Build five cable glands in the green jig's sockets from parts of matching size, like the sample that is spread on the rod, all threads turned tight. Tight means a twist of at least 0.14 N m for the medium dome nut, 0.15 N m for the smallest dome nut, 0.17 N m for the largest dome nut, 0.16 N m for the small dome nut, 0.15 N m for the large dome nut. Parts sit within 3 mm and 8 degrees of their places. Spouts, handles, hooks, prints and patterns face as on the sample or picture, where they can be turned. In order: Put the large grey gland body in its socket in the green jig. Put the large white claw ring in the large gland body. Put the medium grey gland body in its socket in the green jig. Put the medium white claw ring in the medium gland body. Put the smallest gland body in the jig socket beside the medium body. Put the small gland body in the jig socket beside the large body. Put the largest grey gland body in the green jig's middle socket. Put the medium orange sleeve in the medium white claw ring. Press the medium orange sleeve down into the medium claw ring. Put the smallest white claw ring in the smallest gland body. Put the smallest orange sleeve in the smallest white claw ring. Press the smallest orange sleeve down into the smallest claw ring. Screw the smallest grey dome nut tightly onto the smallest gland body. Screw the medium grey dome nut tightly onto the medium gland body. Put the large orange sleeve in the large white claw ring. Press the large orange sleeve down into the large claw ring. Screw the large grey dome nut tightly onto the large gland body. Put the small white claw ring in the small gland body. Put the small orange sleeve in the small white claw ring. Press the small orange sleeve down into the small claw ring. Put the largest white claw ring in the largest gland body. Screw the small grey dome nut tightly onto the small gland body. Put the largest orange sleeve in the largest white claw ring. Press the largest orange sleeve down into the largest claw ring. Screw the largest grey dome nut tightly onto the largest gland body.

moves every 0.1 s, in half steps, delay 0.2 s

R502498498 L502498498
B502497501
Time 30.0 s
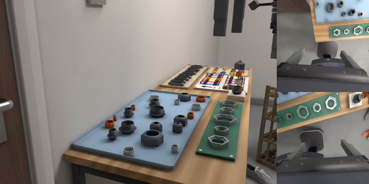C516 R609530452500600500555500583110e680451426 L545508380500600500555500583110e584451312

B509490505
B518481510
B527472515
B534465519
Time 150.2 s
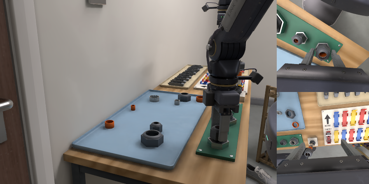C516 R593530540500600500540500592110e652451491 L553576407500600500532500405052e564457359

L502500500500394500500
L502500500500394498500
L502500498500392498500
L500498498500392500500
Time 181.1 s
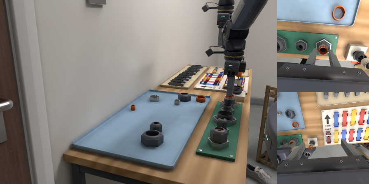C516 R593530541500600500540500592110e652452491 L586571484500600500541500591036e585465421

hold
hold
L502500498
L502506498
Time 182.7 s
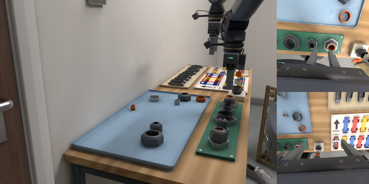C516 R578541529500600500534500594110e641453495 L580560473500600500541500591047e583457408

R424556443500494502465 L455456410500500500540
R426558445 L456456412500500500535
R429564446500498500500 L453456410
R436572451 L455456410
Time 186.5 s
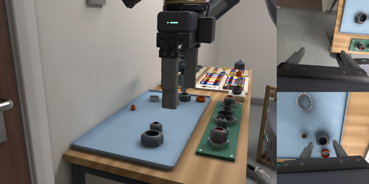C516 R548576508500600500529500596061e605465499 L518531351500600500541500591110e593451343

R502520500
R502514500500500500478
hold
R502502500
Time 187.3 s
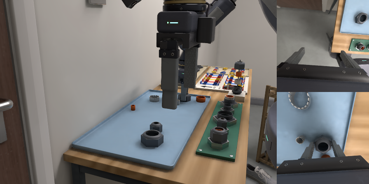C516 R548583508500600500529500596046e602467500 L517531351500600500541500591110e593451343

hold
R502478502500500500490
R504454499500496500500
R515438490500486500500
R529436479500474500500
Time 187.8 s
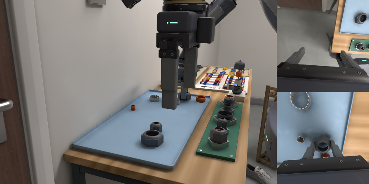C516 R548578508500600500528500596046e605465499 L517531351500600500541500591110e593451343

R548448468500468500500
R560464460500466500500
R568480455500464500500
R571490452500464500500
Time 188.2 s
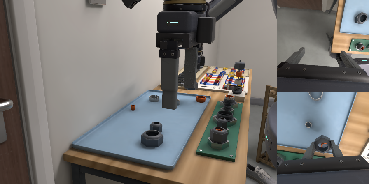C516 R557567502500600500506500600046e618458497 L518531351500600500541500591110e593451343

R573496450500464500500
R573500450500464498500
R569502453500466498500
R564504455498468500500
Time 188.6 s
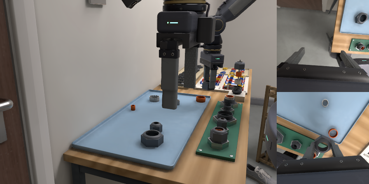C516 R574566490500600501476499597046e630454495 L518531351500600500541500591110e593451343

R553508465498474500500
R537510476500482498500
R520506487
R508502497500498500500
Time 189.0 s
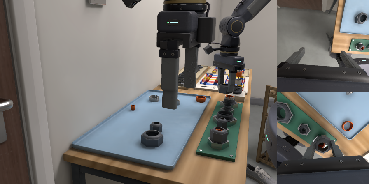C516 R584568484500600500459500591046e637452493 L518531351500600500541500591110e592451344

hold
hold
R513504504
R521510507502500498500
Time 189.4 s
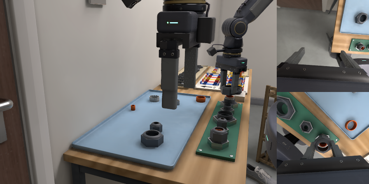C516 R584568484500600500459500591046e637452493 L517531351500600500541500591110e592451343

R515512506
R506514501
R502514500 L502498500
R502512500
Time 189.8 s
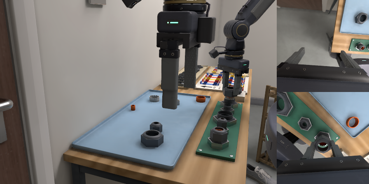C516 R587571485501600501459500591046e636452493 L517531351500600500541500591110e592451343

R502512500
R502514500
R502514500
R502512502
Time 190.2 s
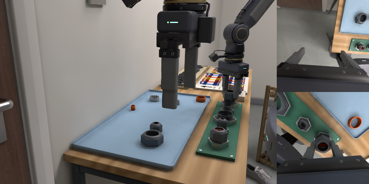C516 R587574484501600501459500591046e633453494 L517531351500600500541500591110e593451343

hold
hold
hold
R502504500500542500500
R502504500500584500500
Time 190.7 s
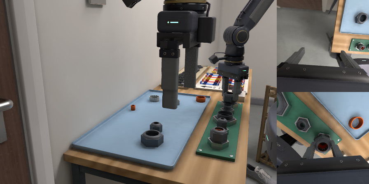C516 R587575485501600501459500591046e632453494 L518531351500600500541500591110e592451343

R502504500500598500500
R502502502500602500500
R502502502500604500500
R502502500500602500500
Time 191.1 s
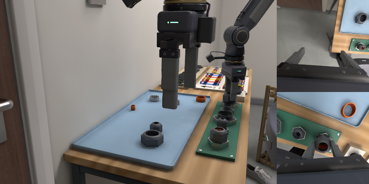C516 R587575485500600501516499599046e631452492 L518531351500600500541500591110e592451343

R502502500500602500500
R502502500500600500500
R502502502500604500500
R502502502500604500500
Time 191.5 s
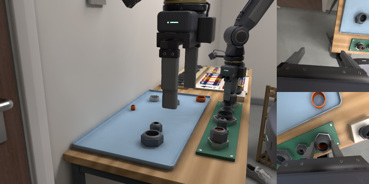C516 R587575484501600501579499561046e630451488 L518531351500600500541500591110e592451343

R502502502500604502500
R502502502500602502500
R502502502500604500500
R502502502502602500500
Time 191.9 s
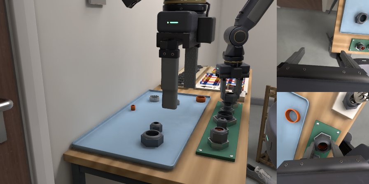C516 R587575484501600500599500490046e628450484 L517531351500600500541500591110e592451343

R502502502502602502500
R502502502502602502500
R502502502502602500500
R502502502502596500515e482496460
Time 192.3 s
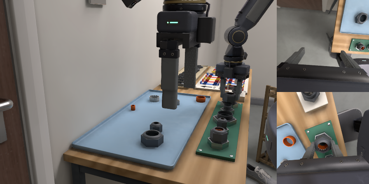C516 R587575484501600500565500424046e626450479 L517531351500600500541500591110e592451343

R502502502502560502500
R502502502502524502500
hold
hold
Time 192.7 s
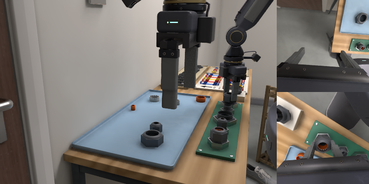C516 R587575484500600500516500401046e625449474 L517531351500600500541500591110e592451343

R502500500500500500500
R502498500500492500500
R502498500500456500500
R502498500500416500500
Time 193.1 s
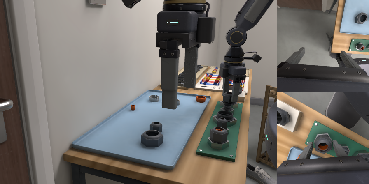C516 R587576485501600501518501402061e624449474 L517531351500600500541500591110e592451343

R502498500500396498500
R502500500500392498500
R502500500498394500500
R502498500498394500500
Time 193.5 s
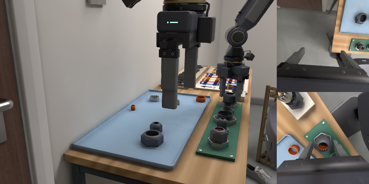C516 R587576485501600501577500437061e626450480 L517531351500600500541500591110e592451343

R502498500500394500500
R502498500500392500500
R504500499500396498500
R504500501500396498500
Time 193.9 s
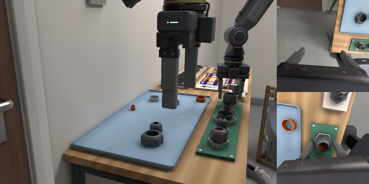C516 R587576484500600501600500502061e629451485 L517531351500600500541500591110e592451343

R502500502500392500500
R500498500500394500500
R502498500500394500500
R502498500498394498500
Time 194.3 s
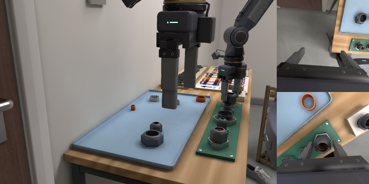C516 R587576485501600501568499573061e630452489 L517531351500600500541500591110e592451343

R502500500500392498500
R502500500500396500500
R502500500500394500500
R502498500500392500500
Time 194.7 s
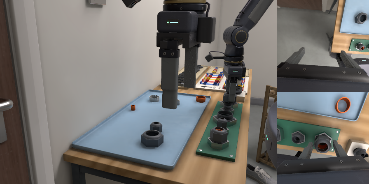C516 R587576485501600501485499599061e631453493 L517531351500600500541500591110e592451343

R502498500500394500500
R504498499500392498500
R502500500500394498500
R502500500498392500500
